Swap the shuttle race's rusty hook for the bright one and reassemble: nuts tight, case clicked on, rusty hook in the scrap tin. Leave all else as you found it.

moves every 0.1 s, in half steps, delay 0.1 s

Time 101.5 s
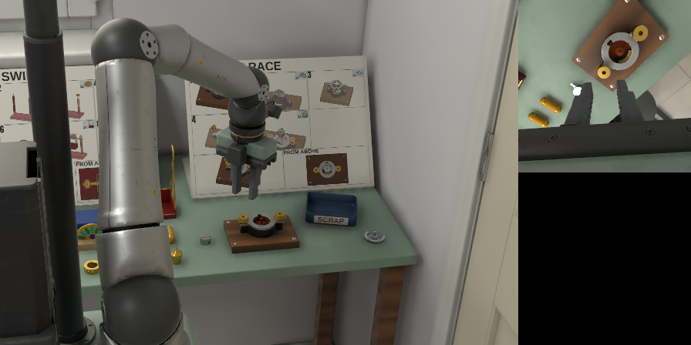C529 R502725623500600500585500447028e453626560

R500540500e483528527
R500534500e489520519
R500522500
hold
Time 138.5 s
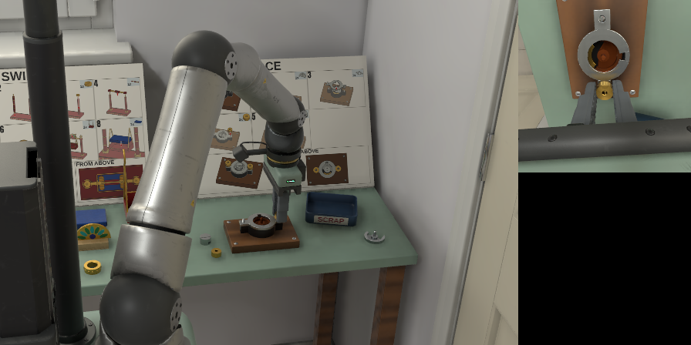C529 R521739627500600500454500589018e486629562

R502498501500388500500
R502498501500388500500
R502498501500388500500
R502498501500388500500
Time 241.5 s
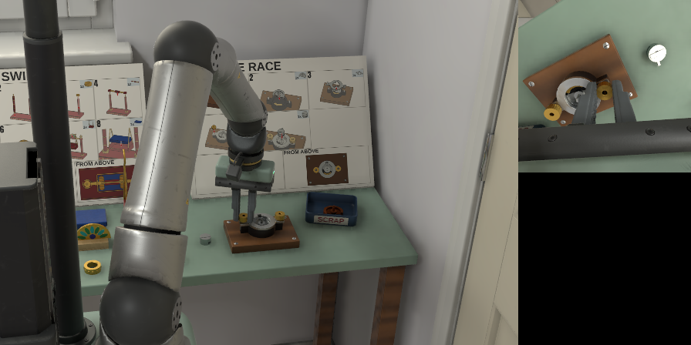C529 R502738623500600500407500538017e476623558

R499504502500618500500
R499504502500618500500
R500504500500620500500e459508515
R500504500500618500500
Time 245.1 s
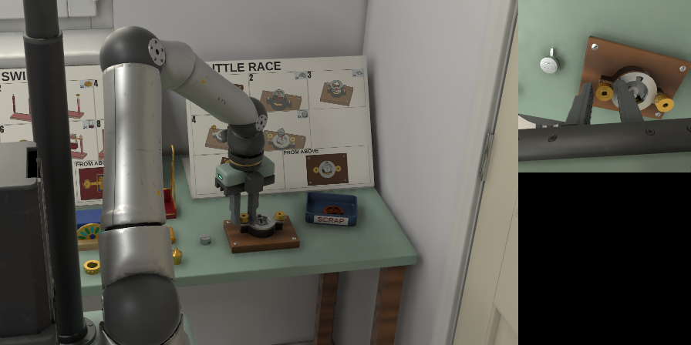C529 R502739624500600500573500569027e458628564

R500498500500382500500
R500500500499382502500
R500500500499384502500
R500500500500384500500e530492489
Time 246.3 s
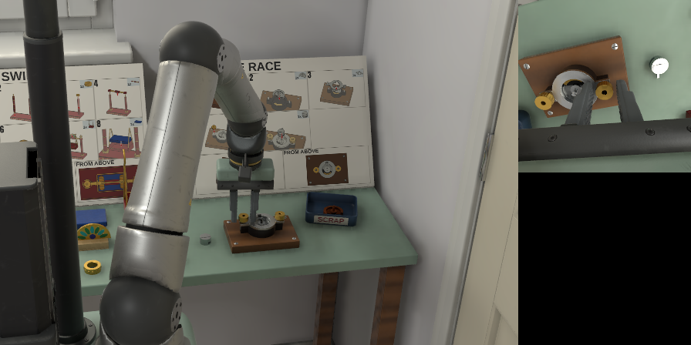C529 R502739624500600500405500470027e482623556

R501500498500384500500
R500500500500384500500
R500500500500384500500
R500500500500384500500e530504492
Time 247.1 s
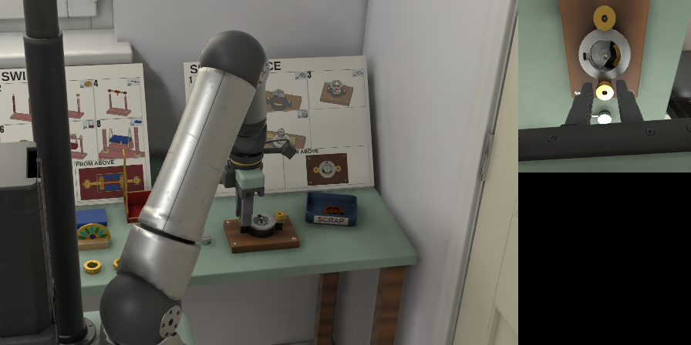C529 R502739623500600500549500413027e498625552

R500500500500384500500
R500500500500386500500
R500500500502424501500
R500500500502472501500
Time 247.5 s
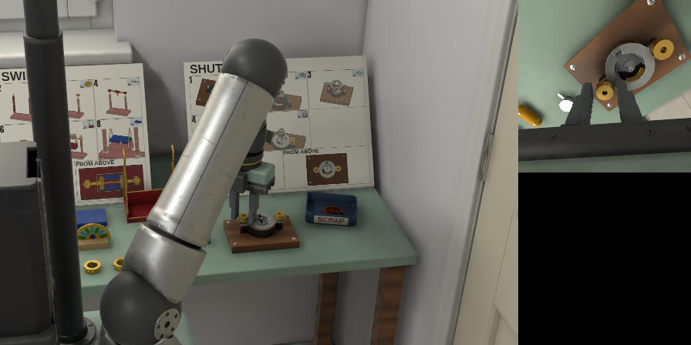C529 R502739623500600500596500472027e505627550

hold
hold
R500500500500500500472
hold
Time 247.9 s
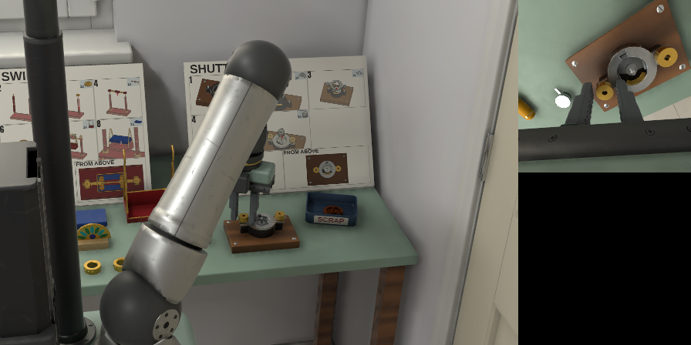C529 R502739623500600500597500474019e505627550

hold
hold
R500500500500504500500
R500500500500540500500
R500500500500588500500
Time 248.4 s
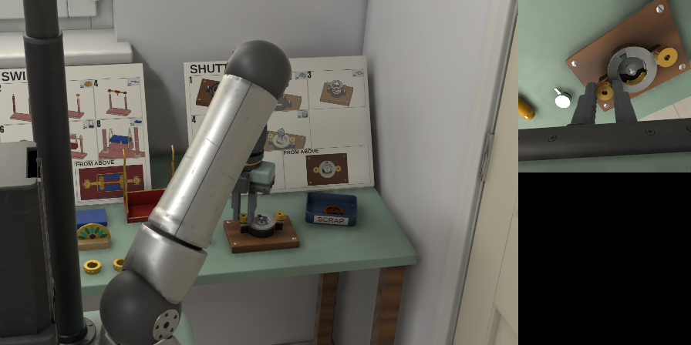C529 R502739623500600500595500469018e504627550

R498500499500612500500
R498500499500616500500e457488511
R498502499500616500500
R498502499500616500500
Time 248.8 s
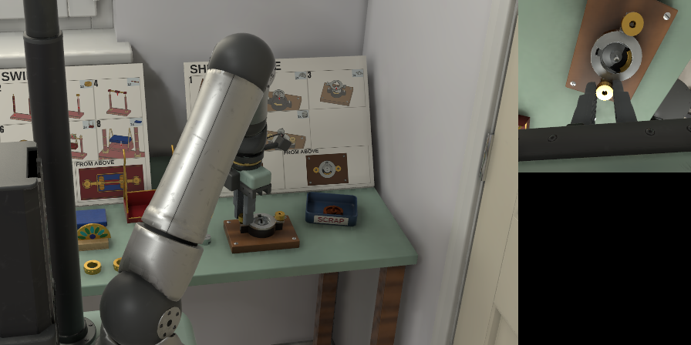C529 R502739623500600500541500409018e495624552

R498502499500616500500
R499502502500616500500
R499502502500616500500
R499502502500616500500e461498512
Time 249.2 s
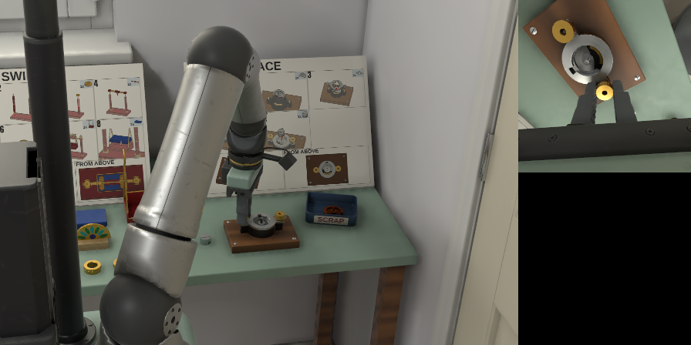C529 R502739623500600500455500411018e488623554

R499502502500616500500
R499502502500616500500
R499502502500616500500
R499502502500616500500
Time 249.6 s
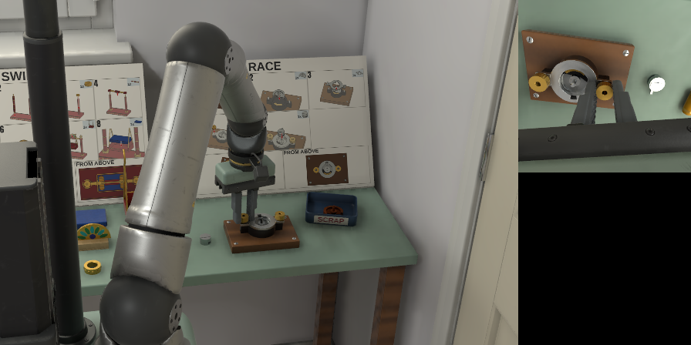C529 R502739623500600500402500479018e481623556

R499502502500618500500
R499502502500616500500e461504512
R499502502500616500500
R500502500500616500500
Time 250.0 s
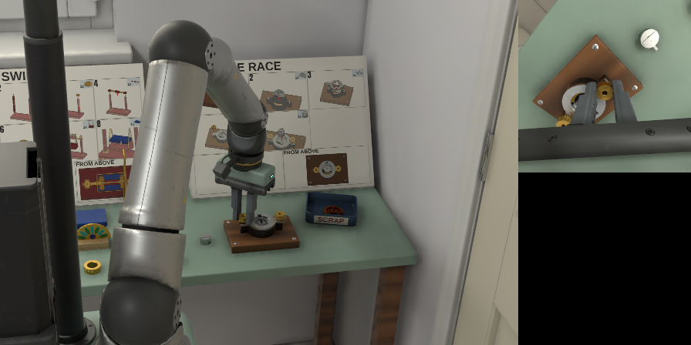C529 R502739623500600500423500563018e473624559

R500502500500616500500
R500502500500616500500
R500502500500616500500e459512515
R500502500500618500500
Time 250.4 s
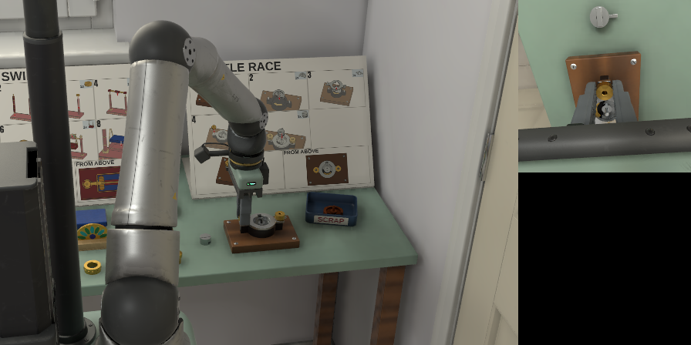C529 R502739623499600500501500600018e465626561

R500502500498618499500
R500502500498616499500
R500502500498616499500
R500502500500616500500
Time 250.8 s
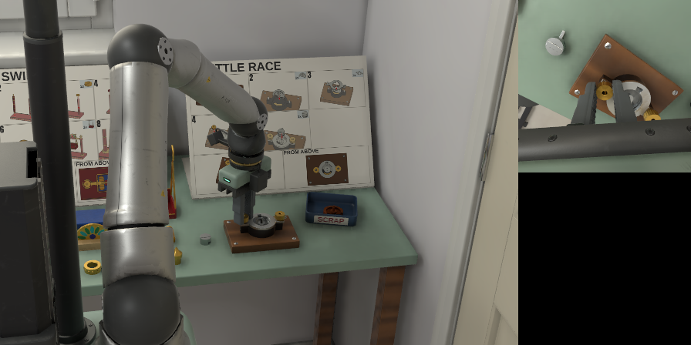C529 R502739624500600500578500562018e457629564

R500502500500616500500
R500502500498616499500e456526518
R498502499498616499500
R498502499500614500500
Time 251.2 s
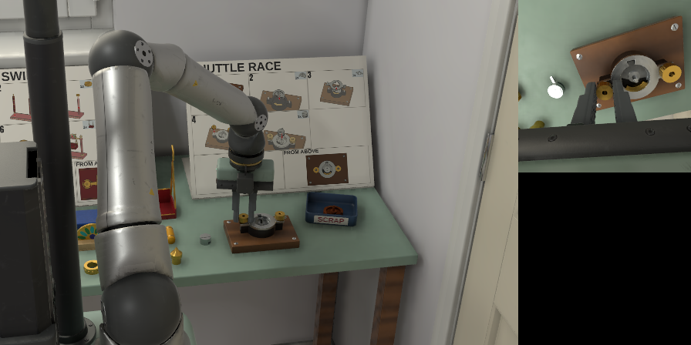C529 R502739624500600500598500478018e448634568

R498502499500578500500
hold
R498502499500504500500
hold
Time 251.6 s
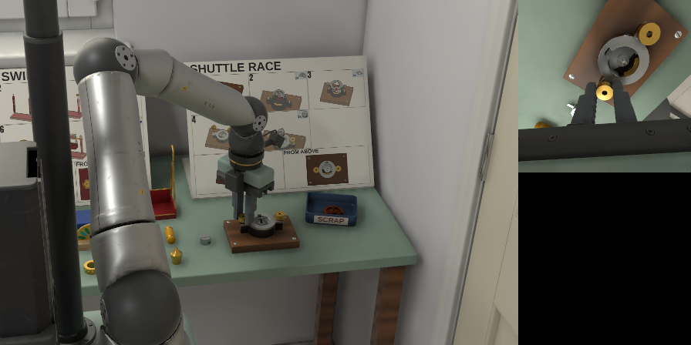C529 R502739624500600500578500437018e445636569

R498502499500500500510
hold
R500502500500494500500
R500500500500458500500
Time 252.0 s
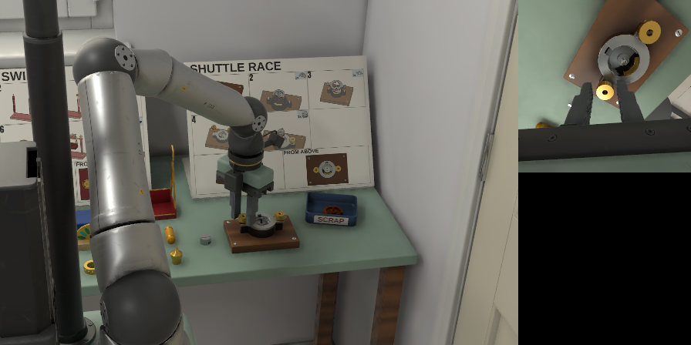C529 R502739623500600500578500437028e445636569

R500500500500412500500e523484491
R501500498500388500500
R500500500500384500500
R500498500500384500500
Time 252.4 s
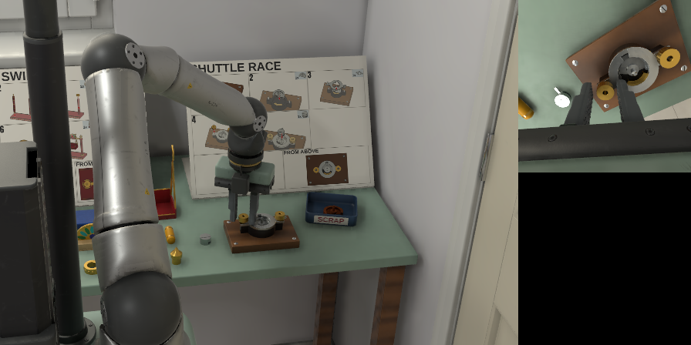C529 R502739623500600500600500498028e452631566

R500500500500384500500
R500500500500384500500
R500500500500384500500
R500500500500384500500e533488488
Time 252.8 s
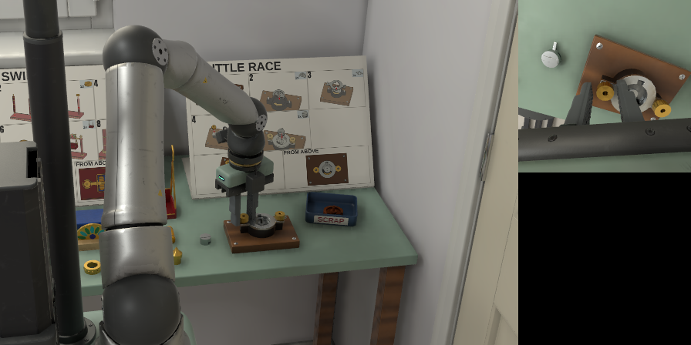C529 R502739623500600500564500577028e461627563

R500500500500384500500
R500500500500384500500
R503498500500384500500
R500500500499382502500
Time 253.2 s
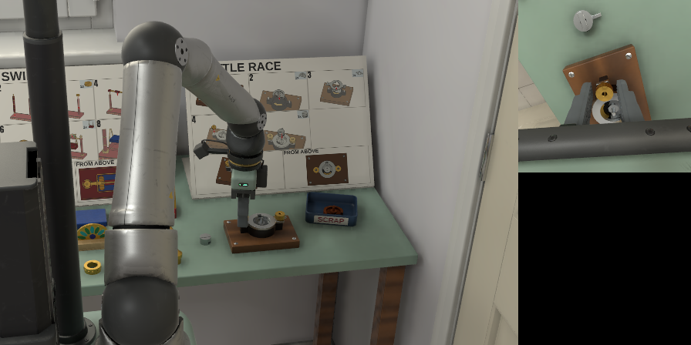C529 R502739623500600500481500598028e469625560

R500500500499382502500
R500500500500384500500e529494490
R500500500500384500500
R500500500500384500500
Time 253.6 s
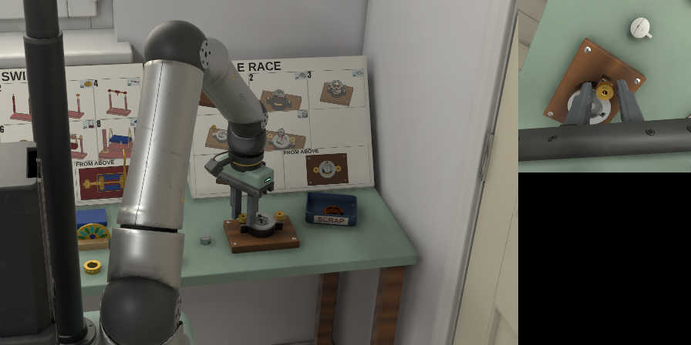C529 R502739623500600500411500546028e476623558

R502500501500384500500
R500500500500384500500
R500500500500384500500
R500500500500384500500e528500492
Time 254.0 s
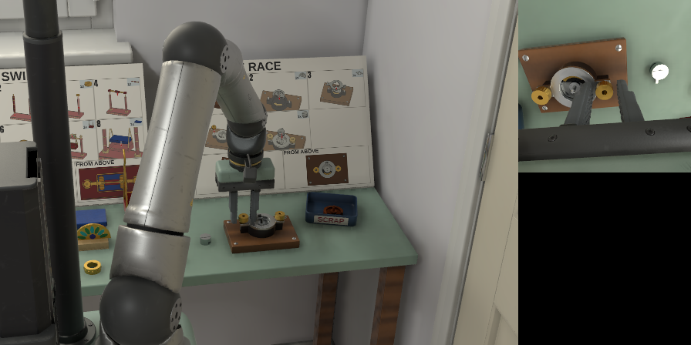C529 R502739624500600500408500460028e485623555

R498500499500384500500
R498500499500384500500
R501500498500384500500
R500500500500384500500
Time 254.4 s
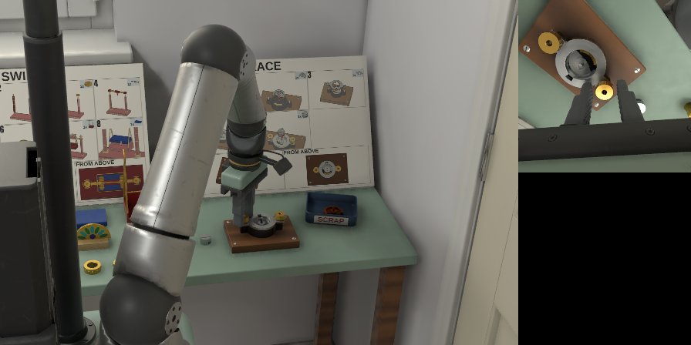C529 R502739623500600500474500404028e492624553

R500500500500382500500
R500500500500384500500e531508494
R502500501500384500500
R500502500500384500500
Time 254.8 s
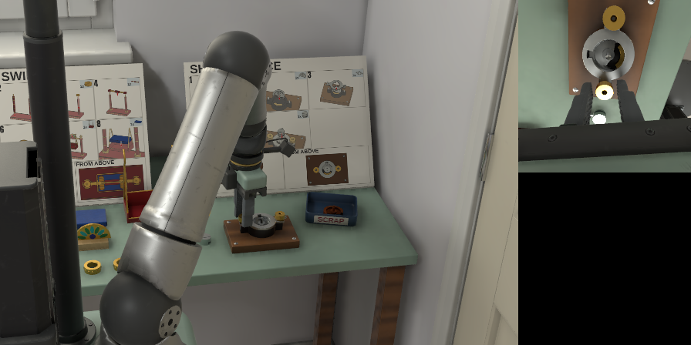C529 R502739623500600500559500419028e499625551

R500502500500388500500
R499500502500424500500
R500500500500470500500
hold
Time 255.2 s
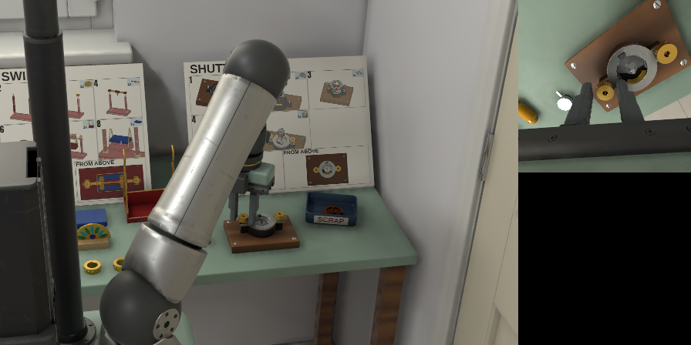C529 R502739623500600500596500472028e505627550

hold
R500500500500502500471
hold
R500500500500500500500
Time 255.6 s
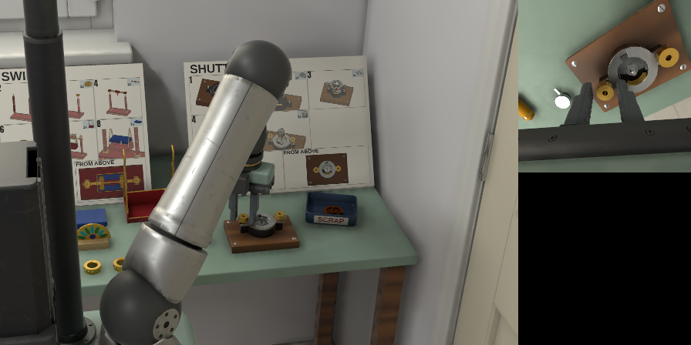C529 R502739623500600500597500474018e505627550

hold
R500500500500504500500
R500500500500540500500
R500500500500586500500
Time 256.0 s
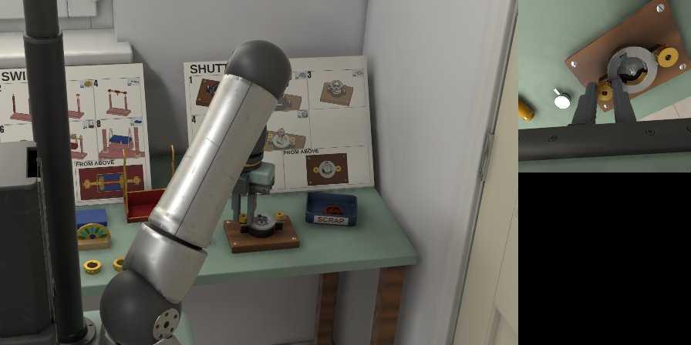C529 R502739623500600500596500473017e505627550

R500500500500610500500
R500500500500616500500e457488511
R500500500500618500500
R500500500500616500500
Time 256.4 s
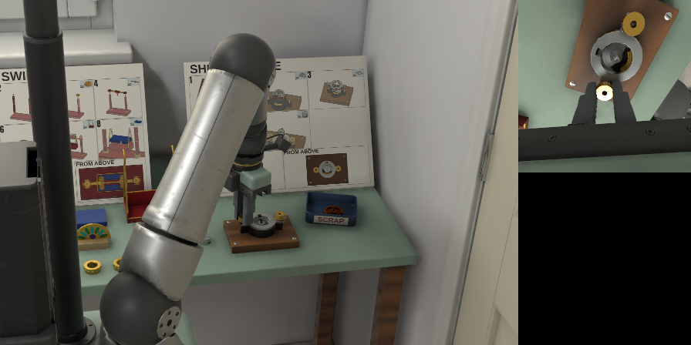C529 R502739623500600500541500409017e496624552

R500500500500616500500
R500500500500616500500
R500500500500618500500
R500500500500618500500
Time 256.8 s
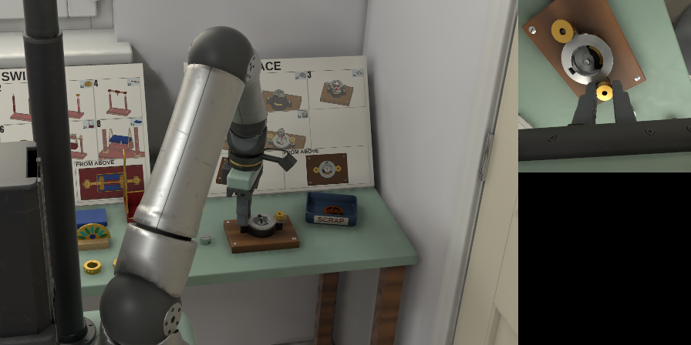C529 R502739623500600500455500411017e488623554

R500500500500616500500e459498512
R500500500500616500500
R500500500498616499500
R500500500498616499500
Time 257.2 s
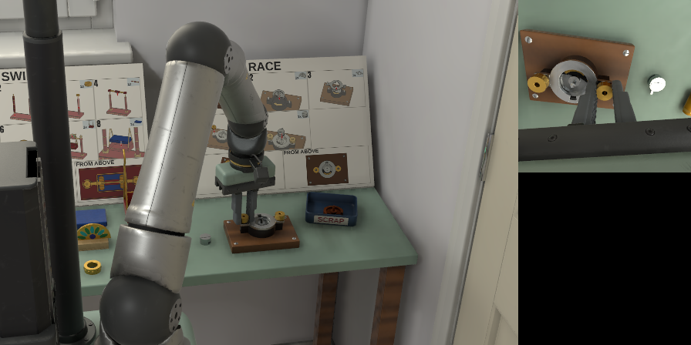C529 R502739623500600500402500480017e480623557

R500500500500616500500
R500500500500616500500
R500500500500616500500
R500500500500616500500e461508512
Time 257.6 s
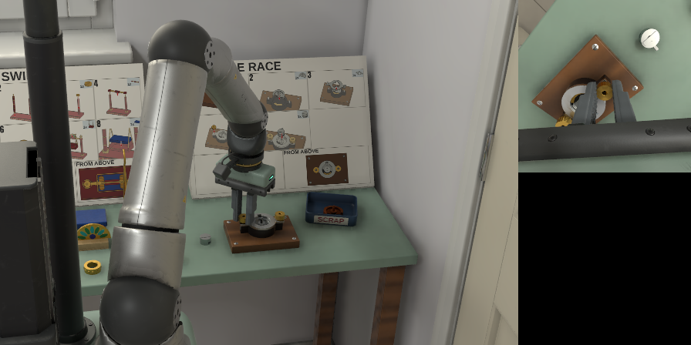C529 R502739623500600500423500563017e473624559

R500500500500618500500
R500500500500618500500
R500500500500616500500
R500500500500616500500
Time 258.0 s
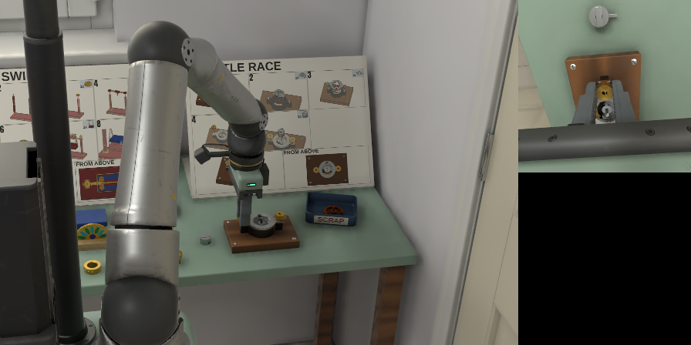C529 R502739623500600500501500600017e465626561

R500502500500616500500
R500502500498616499500e455518517
R500502500498616499500
R500502500498616499500
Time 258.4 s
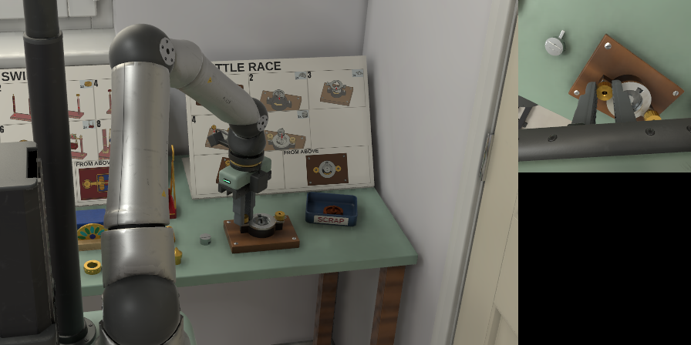C529 R502739623500600500578500562017e457629565

R500502500500618500500
R500502500500616500500
R500502500500616500500e457528517
R500502500498614499500
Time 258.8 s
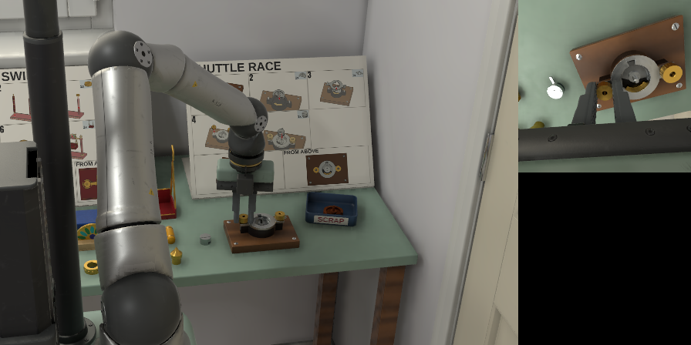C529 R502739623500600500598500478017e448634568

R500502500498576499500
R500502500500528500500
hold
hold
